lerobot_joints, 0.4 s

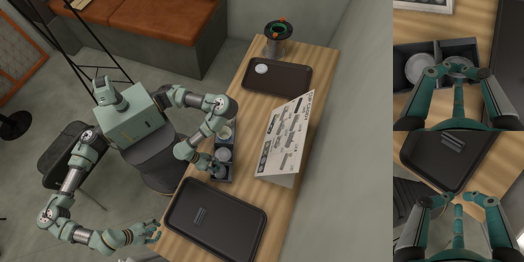R joints 99 47 -94 93 -88 79 -102, 546 -167 108, 8 51 -86, 55 -74 -39, 20, tips 0 -18 146, 16 9 146, -15 9 146. L joints 117 27 -125 134 -148 111 52, 463 224 69, 48 43 -76, 87 -37 33, 3, tips 0 6 146, 8 -4 144, -12 -6 146. Torso joints 235. Base. Camera 748 106 1130, -45 13 -89, 53 83 -15
{"right_j1.pos": 99.0, "right_j2.pos": 47.3, "right_j3.pos": -94.2, "right_j4.pos": 93.3, "right_j5.pos": -87.5, "right_j6.pos": 78.7, "right_j7.pos": -102.3, "right_grip.pos": 14, "right_thumb_x.pos": 0.0, "right_thumb_y.pos": -17.8, "right_thumb_z.pos": 146.5, "right_index_x.pos": 15.7, "right_index_y.pos": 9.1, "right_index_z.pos": 146.0, "right_middle_x.pos": -15.3, "right_middle_y.pos": 8.8, "right_middle_z.pos": 146.2, "left_j1.pos": 116.5, "left_j2.pos": 27.3, "left_j3.pos": -124.8, "left_j4.pos": 133.5, "left_j5.pos": -147.5, "left_j6.pos": 111.5, "left_j7.pos": 51.6, "left_grip.pos": 2, "left_thumb_x.pos": 0.0, "left_thumb_y.pos": 5.5, "left_thumb_z.pos": 145.9, "left_index_x.pos": 8.4, "left_index_y.pos": -4.1, "left_index_z.pos": 144.2, "left_middle_x.pos": -11.8, "left_middle_y.pos": -6.3, "left_middle_z.pos": 146.0, "t1.pos": 234.6, "forward.pos": 0.0, "left.pos": 0.0, "turn_left.pos": 0.0}

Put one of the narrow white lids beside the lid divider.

{"right_j1.pos": 99.0, "right_j2.pos": 47.3, "right_j3.pos": -94.2, "right_j4.pos": 93.2, "right_j5.pos": -87.5, "right_j6.pos": 78.8, "right_j7.pos": -102.3, "right_grip.pos": 14, "right_thumb_x.pos": 0.0, "right_thumb_y.pos": -17.9, "right_thumb_z.pos": 146.5, "right_index_x.pos": 16.0, "right_index_y.pos": 9.3, "right_index_z.pos": 146.1, "right_middle_x.pos": -15.4, "right_middle_y.pos": 9.0, "right_middle_z.pos": 146.1, "left_j1.pos": 116.6, "left_j2.pos": 27.2, "left_j3.pos": -126.9, "left_j4.pos": 135.3, "left_j5.pos": -152.0, "left_j6.pos": 110.6, "left_j7.pos": 52.0, "left_grip.pos": 11, "left_thumb_x.pos": 0.0, "left_thumb_y.pos": 17.5, "left_thumb_z.pos": 146.0, "left_index_x.pos": 16.9, "left_index_y.pos": -9.1, "left_index_z.pos": 144.9, "left_middle_x.pos": -19.8, "left_middle_y.pos": -11.0, "left_middle_z.pos": 146.2, "t1.pos": 234.7, "forward.pos": 0.0, "left.pos": 0.1, "turn_left.pos": 0.0}
